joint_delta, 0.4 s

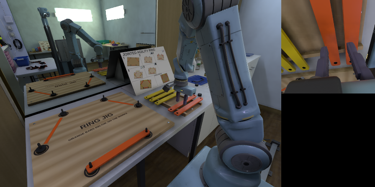R joints -31 19 -65 130 12 53 24, 375 -139 53, 0 1 -100, -100 -1 0, 33. Torso joints 412. Base. Camera 25 400 399, 70 -56 -44, -63 -77 -3

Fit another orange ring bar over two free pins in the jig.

R565490505528506470442500 B500500500
